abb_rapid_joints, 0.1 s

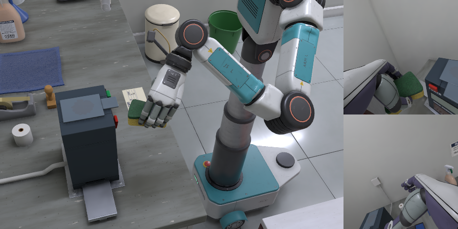R joints 65 41 -43 131 -142 77 -62, 511 -29 455, 39 81 -43, 91 -41 4, 93, tips 15 -10 122, 21 103 119, 4 105 123, -13 105 119, -28 101 98. L joints 39 55 -21 119 25 -107 90, 524 380 288, 35 -7 -93, -45 -89 -11, 47, tips 17 -13 123, 21 -75 123, 4 -75 123, -13 -70 120, -28 -71 108. Torso joints 548. Camera 704 1041 1004, -24 -65 -72, -95 30 5
T_ROB_R: MoveAbsJ [65.5,40.7,-43.2,131.2,-141.6,77.2,-61.6], vmax, fine, tool0;
T_ROB_R: g_MoveTo 93.1;
T_ROB_R: Set_thumb [14.8,-9.7,122.0];
T_ROB_R: Set_index [21.3,103.4,119.1];
T_ROB_R: Set_middle [3.9,105.1,122.9];
T_ROB_R: Set_ring [-12.6,105.4,119.5];
T_ROB_R: Set_little [-28.4,101.5,98.4];
T_ROB_L: MoveAbsJ [39.0,54.6,-20.7,119.0,25.0,-106.9,89.6], vmax, fine, tool0;
T_ROB_L: g_MoveTo 47.2;
T_ROB_L: Set_thumb [17.0,-13.0,122.6];
T_ROB_L: Set_index [21.0,-74.9,123.2];
T_ROB_L: Set_middle [4.1,-75.5,123.3];
T_ROB_L: Set_ring [-12.7,-69.9,119.7];
T_ROB_L: Set_little [-27.9,-70.6,107.8];
Set_torso [548.4];

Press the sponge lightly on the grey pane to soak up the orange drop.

T_ROB_R: MoveAbsJ [65.5,40.7,-43.3,131.1,-141.7,77.3,-61.6], vmax, fine, tool0;
T_ROB_L: MoveAbsJ [28.2,58.9,-17.9,122.7,24.0,-103.8,95.5], vmax, fine, tool0;
T_ROB_L: g_MoveTo 32.7;
T_ROB_L: Set_thumb [15.3,-17.4,121.7];
T_ROB_L: Set_index [21.0,-71.9,122.4];
T_ROB_L: Set_middle [4.2,-74.9,123.2];
T_ROB_L: Set_ring [-12.5,-67.4,119.2];
T_ROB_L: Set_little [-27.6,-69.8,107.8];
